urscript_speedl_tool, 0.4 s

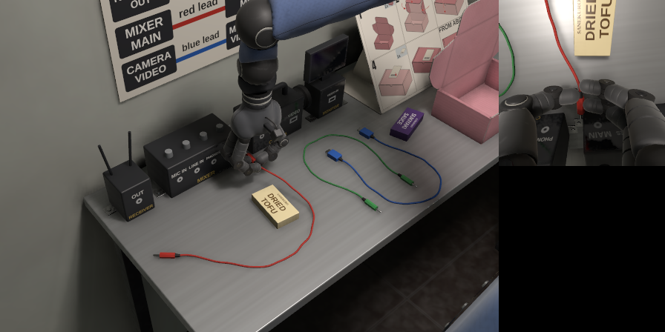R 11 860 932, -1 100 1, -87 -1 -49, 2, tips 0 -15 158, 15 6 160, -15 13 160. Base. Camera 903, 0 68 73, 100 0 0

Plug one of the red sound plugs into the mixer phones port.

speedl(in_tool([-0.003, 0.050, 0.004, -0.01, -0.06, -0.18]), a=5)
rq_move(255)
set_thumb([0.000, 0.000, 0.000])
set_index([0.000, 0.000, 0.000])
set_middle([0.000, 0.000, 0.000])
set_base([0.000, 0.000, 0.000])
